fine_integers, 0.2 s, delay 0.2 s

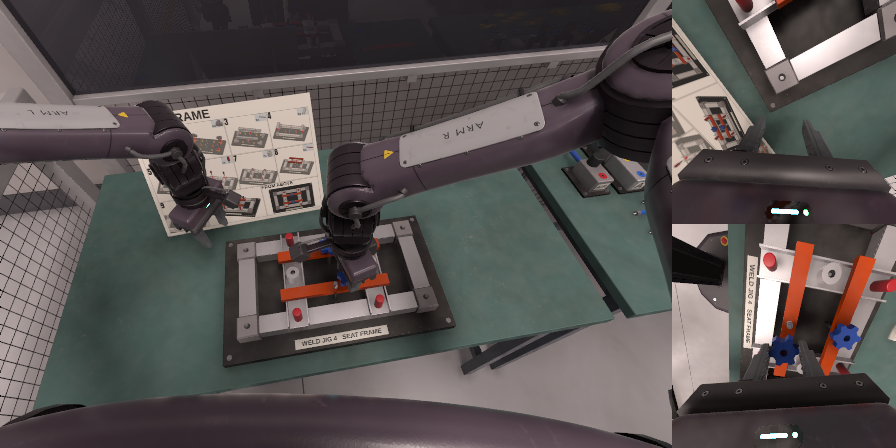R 405 -7 122, 0 0 -100, 89 46 -1, 40. L 509 292 101, 0 0 -100, -94 33 0, 53. Base. Head 3 56. Camera 129 5 709, 56 2 -83, 4 -100 0
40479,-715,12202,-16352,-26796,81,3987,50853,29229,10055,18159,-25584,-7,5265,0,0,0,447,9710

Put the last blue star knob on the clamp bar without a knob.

40518,1966,11210,-12871,-28656,10,3011,50852,29187,10069,18162,-25586,-13,5265,8,14,-2,441,9711
